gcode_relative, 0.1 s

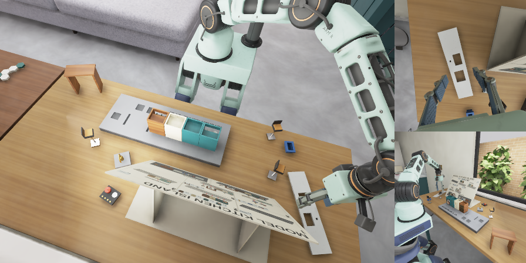R 506 434 71, -1 -2 -100, 36 -93 2, 74. Base. Camera 760 115 679, -52 -10 -85, -29 96 6

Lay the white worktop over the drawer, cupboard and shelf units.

G91 G1 X-0.1 Y1.8 Z-7.3
